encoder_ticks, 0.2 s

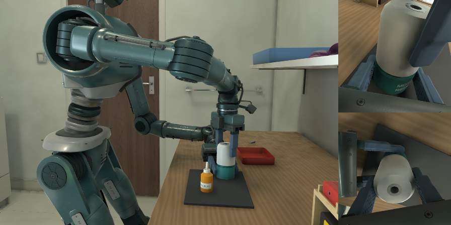R joints 81 19 -99 91 81 -78 -142, 446 -37 876, -1 0 -100, 58 -81 0, 57. L joints 10 8 -24 83 -102 57 -76, 446 -37 812, 21 -92 -34, -97 -23 0, 57. Torso joints 428. Base. Camera 376 -945 1129, -12 98 -14, 99 12 0
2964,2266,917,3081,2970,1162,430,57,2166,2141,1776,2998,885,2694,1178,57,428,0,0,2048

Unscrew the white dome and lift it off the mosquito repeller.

2974,2267,922,3085,2979,1154,367,47,2165,2141,1777,2998,887,2694,1175,47,428,0,0,2048
